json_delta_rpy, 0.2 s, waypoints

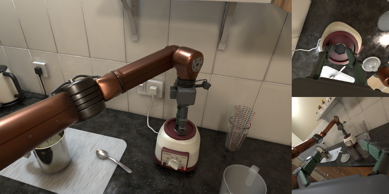R 475 -97 340, 26 96 -7, 89 -27 -36, 138. L 667 501 173, 0 -1 -100, -46 -89 0, 53. Camera 280 39 672, 38 75 -53, 89 -45 1

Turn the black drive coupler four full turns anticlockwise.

{"right": {"position": {"x": 0.2, "y": -0.2, "z": -0.1}}, "left": {"position": {"x": 0.5, "y": 0.2, "z": -0.4}, "rotation": {"roll": 0.0, "pitch": 0.0, "yaw": -31.0}}}
